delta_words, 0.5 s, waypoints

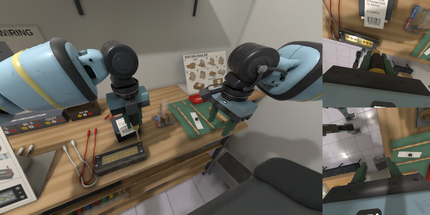R 196 281 247, 0 100 0, -35 0 94, 55. L -93 277 257, 1 100 0, 91 -1 42, 29. Base. Head -21 39. Camera 472, 0 63 78, 100 0 0

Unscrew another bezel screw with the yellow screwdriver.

R right 0 L left 2 down 2 near 1 ccw 68 close 29 B500500500
